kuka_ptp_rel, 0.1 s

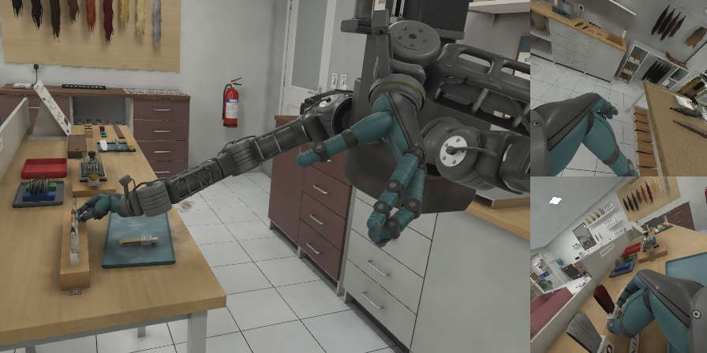R joints 52 35 -67 78 -10 -76 162, 742 -317 61, 88 1 -47, 4 -100 4, 13, tips 18 26 124, 16 63 125, 7 45 62, -10 43 56. L joints 17 100 11 131 -113 101 -16, 453 456 380, 81 1 -59, 25 -91 33, 96, tips 15 12 123, 21 -106 124, 4 -106 125, -13 -107 122. Torso joints 538. Base. Camera 692 826 512, -36 -89 -28, -93 36 8

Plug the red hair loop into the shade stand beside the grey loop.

R: PTP_REL {A1 0.19, A2 -0.13, A3 0.11, A4 -0.18, A5 0.07, A6 0.04, A7 -0.22}
R: GRIP(0.0)
L: PTP_REL {A1 -0.18, A2 0.17, A3 0.11, A4 -0.04, A5 0.08, A6 -0.15, A7 0.10}
